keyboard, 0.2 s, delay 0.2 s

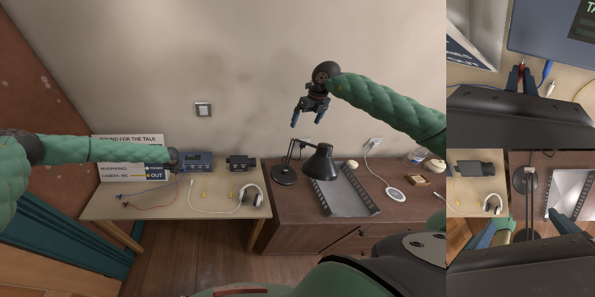R 365 427 598, 0 100 0, 97 0 24, 110. L -292 812 623, -11 97 24, 99 11 2, 11. Base. Camera 873, 0 70 71, 100 0 0

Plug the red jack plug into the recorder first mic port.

L> d1 r1 w4 x11
